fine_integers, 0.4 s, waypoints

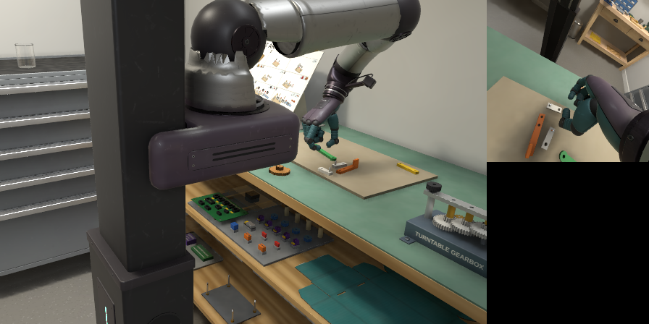R 487 194 916, 5 -17 -98, -100 4 -6, 11, tips 17 29 106, 18 66 108, 6 43 74, -10 40 66, -21 39 59. Base. Camera -321 -604 1301, 53 77 -36, 83 -56 4
48651,19352,91639,21075,-22037,2388,1062,1740,2879,10610,1750,6568,10788,628,4315,7358,-966,4034,6619,-2099,3906,5942,0,0,0

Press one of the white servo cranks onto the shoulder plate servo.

48763,19518,90839,21386,-22987,-13,1125,1737,2872,10611,1743,6615,10799,627,4334,7325,-968,4036,6559,-2163,3915,5888,-4,-69,1
